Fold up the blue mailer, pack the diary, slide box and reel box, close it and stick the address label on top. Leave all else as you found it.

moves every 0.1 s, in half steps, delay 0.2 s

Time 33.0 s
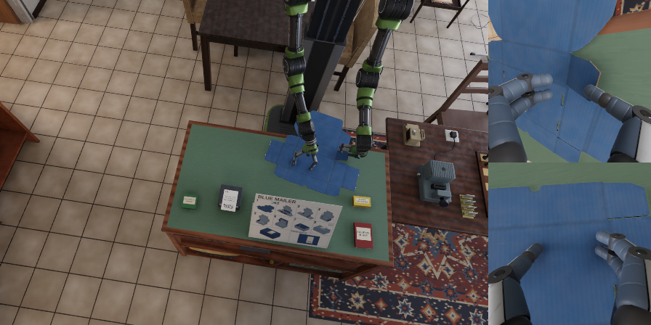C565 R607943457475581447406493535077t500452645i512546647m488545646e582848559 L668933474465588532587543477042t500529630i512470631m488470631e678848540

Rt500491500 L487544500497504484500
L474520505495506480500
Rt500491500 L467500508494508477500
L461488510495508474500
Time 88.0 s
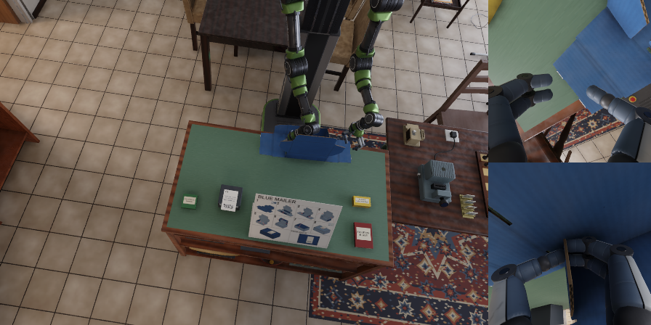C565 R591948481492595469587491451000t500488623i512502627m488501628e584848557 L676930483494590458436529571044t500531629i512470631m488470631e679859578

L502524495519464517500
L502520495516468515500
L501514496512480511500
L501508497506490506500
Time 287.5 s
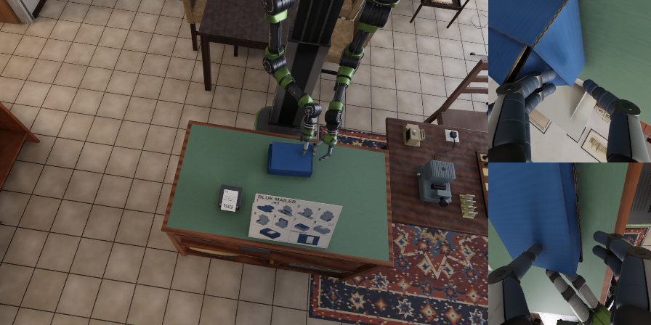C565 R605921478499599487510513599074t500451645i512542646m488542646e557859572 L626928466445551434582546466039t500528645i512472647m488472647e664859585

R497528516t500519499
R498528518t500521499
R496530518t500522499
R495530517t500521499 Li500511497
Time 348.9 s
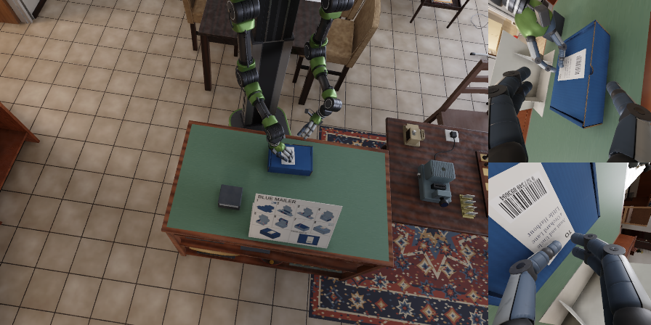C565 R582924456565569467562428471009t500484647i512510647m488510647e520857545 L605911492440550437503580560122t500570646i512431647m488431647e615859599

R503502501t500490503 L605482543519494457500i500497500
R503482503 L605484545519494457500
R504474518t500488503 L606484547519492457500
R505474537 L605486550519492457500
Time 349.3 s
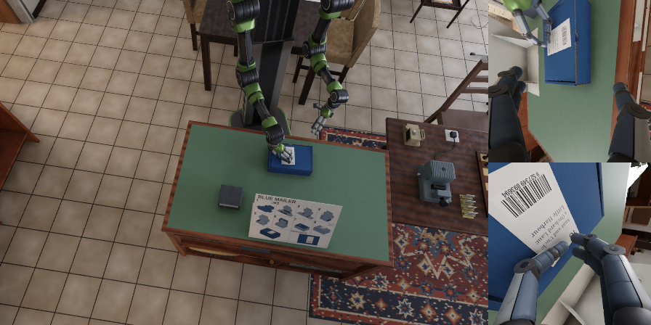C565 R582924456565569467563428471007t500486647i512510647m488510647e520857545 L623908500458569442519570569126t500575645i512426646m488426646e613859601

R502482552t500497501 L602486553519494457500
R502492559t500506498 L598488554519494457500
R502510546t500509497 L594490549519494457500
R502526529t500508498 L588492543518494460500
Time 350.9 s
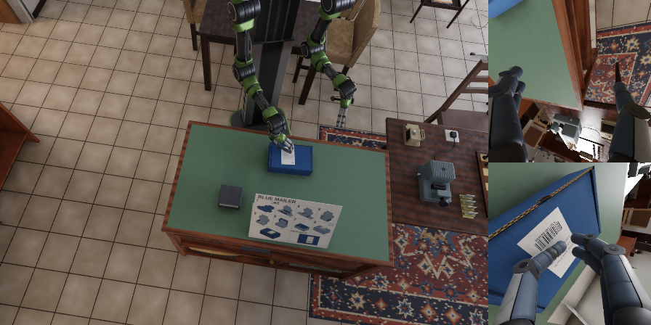C565 R584923471565569467563428471005t500488646i512510647m488510647e515860558 L661905517508591460541534585126t500575645i512426647m488426646e612859602

R499526503
R499510503
R499490503t500494503
R500472506t500492504
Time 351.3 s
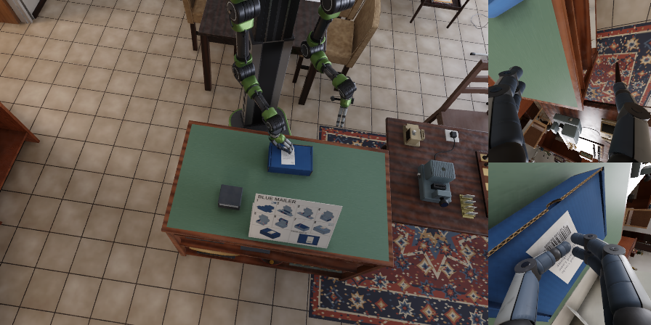C565 R583927472565569467562427471000t500494643i512510647m488510647e515860558 L661905517508591460541534585126t500575645i512426647m488426646e612859602

R501464521t500492503
R502470535t500497501
R501494538t500501500
R499516528t500502499
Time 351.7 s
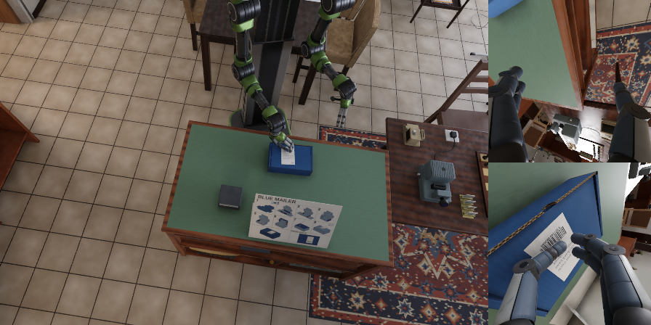C565 R584923473565569468563428471007t500486646i512510647m488510647e515860559 L661906517507591460541534585126t500575645i512426647m488426646e612859602

R499532515
R500534506
R501526502
R499512503
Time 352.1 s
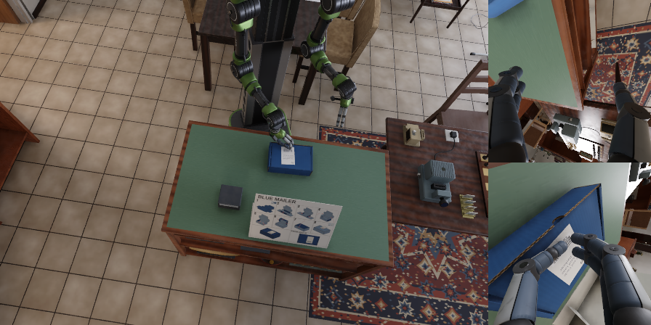C565 R584926478565569467562428471003t500490645i512510647m488510647e513860562 L661905517508591460541534585126t500575645i512426647m488426646e612859602

R501490502t500494503
R500466500t500492504
R500446500t500492503
R498436501t500497501
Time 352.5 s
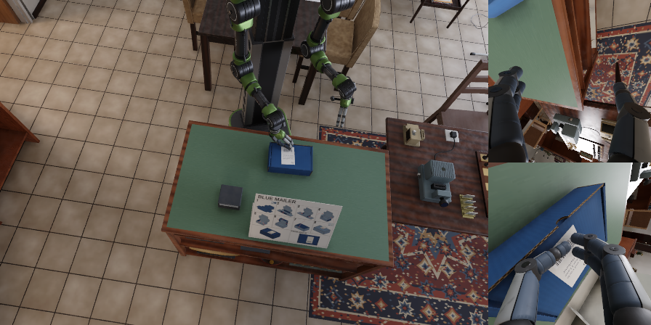C565 R584925478565569468563428471004t500489645i512510647m488510647e513860562 L661906517507591460541534585126t500575645i512426647m488426646e612859602

R499452503t500501500
Rt500502499
R499490503
hold
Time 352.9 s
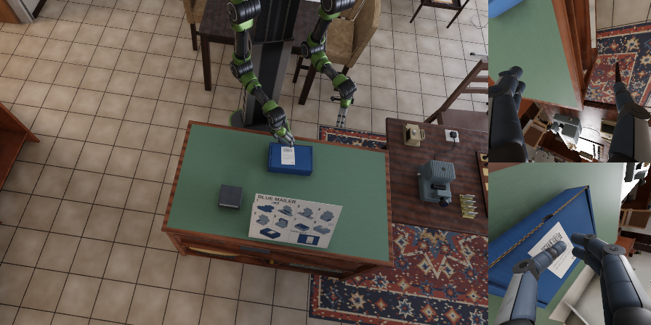C565 R584917478565569468563428471006t500487646i512510647m488510647e512860563 L661906517507591460541534585126t500575645i512426647m488426646e612859602

hold
hold
hold
R499500503
L499498504
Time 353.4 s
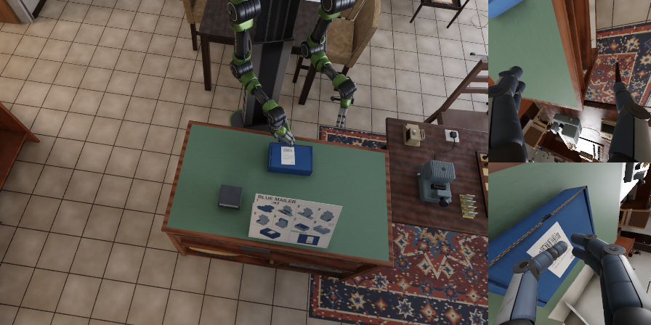C565 R584916478565569468562428471005t500488645i512510647m488510647e512860563 L661906517507591460541534585126t500575645i512426647m488426646e612859602

hold
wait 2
R477490502499502503500t500496500i500504500m500504500
R453484504500504506500t500488500i500513500m500513500
R420478507502508512500t500480500i500520500m500520500
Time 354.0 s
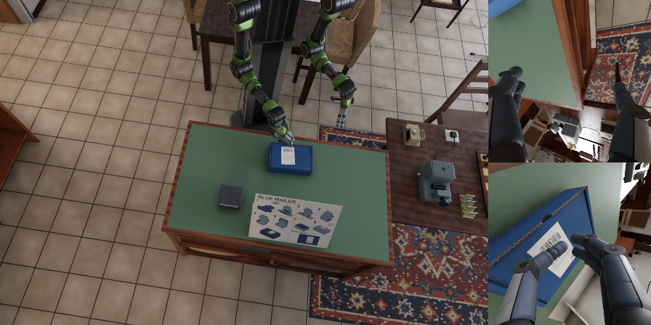C565 R584916478565569468563428471005t500488645i512510647m488510647e512860564 L661905518507591460541534585126t500575645i512426647m488426646e611859602

R397478509502512518500t500475500i500525500m500525500
R379480513505516526500t500474500i500527500m500527500
R374484515504520530500t500473500i500528500m500528500
R371486520505522532500t500473499i500528499m500528499 L499500503
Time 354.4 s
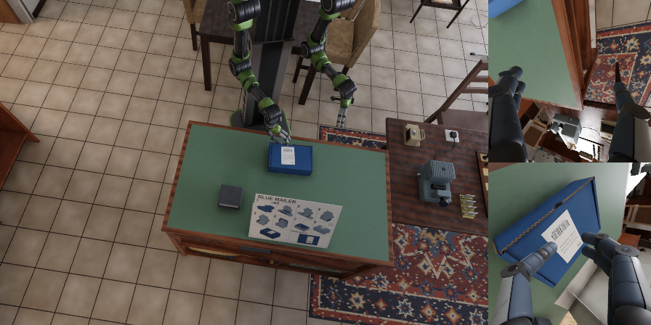C565 R572914478559573466566432468043t500469646i512529647m488529647e509860568 L661905518507591460541534585126t500575645i512426647m488426646e611859602

R372486522505524532500t500473499i500527499m500527499
R373484524505524532500t500484500
R372482527505524532500t500491499i500510499m500510499
R372478527504524530500t500497500i500503500m500503500
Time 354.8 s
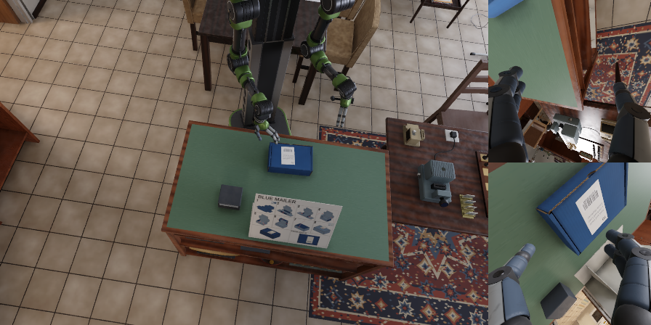C565 R550911481541583462572445457113t500434646i512564647m488564647e507860574 L661906518507591460541534585126t500575645i512426647m488426646e611859602

R372476527503522527500
R372476522502520523500
R372480516502518518500
R379486505503516514500
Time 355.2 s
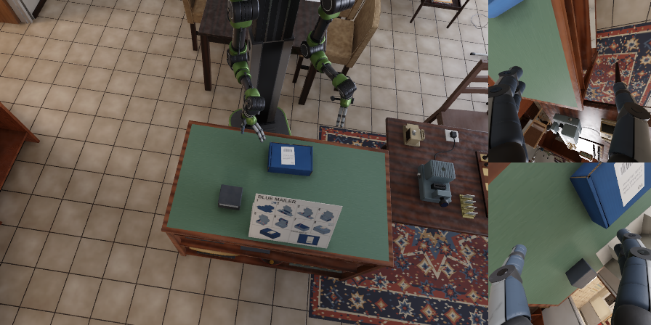C565 R528908485521589460574459446126t500425645i512574646m488574646e506859581 L661906518507591460541534585126t500575645i512426647m488426646e611859602

R392492496501512510500
R413498489
R436500487
R462502490
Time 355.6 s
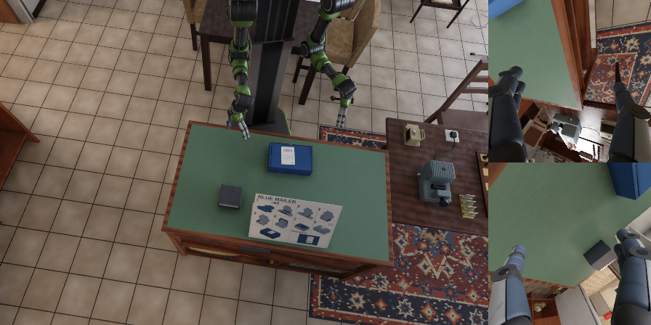C565 R507905487510591460571466439126t500425646i512574647m488574647e509859584 L661906518507591460541534585126t500575645i512426647m488426646e611859602

hold
hold
R498498501
hold
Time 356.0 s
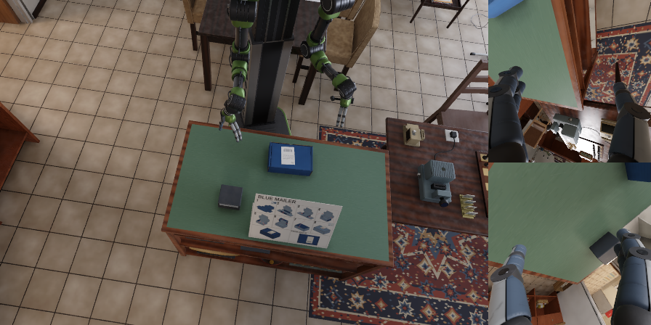C565 R499906485508591460571466438126t500425646i512574647m488574647e511859582 L661906518508591460541534585126t500575645i512426647m488426646e611859602

hold
hold
hold
hold
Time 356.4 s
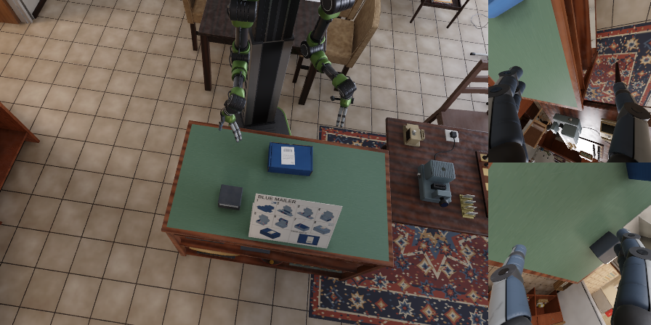C565 R499906485508591460571467438126t500425646i512574647m488574647e511859582 L661906518508591460541534585126t500575645i512426647m488426646e611859602

hold
hold
hold
hold
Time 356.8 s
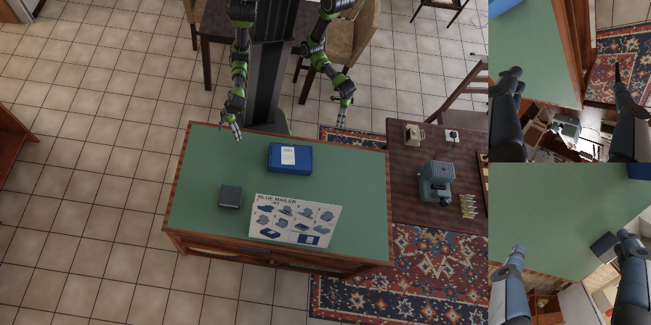C565 R499906485508591460571467438126t500425646i512574647m488574647e511859582 L661906518508591460541534585126t500575645i512426647m488426646e611859602

done
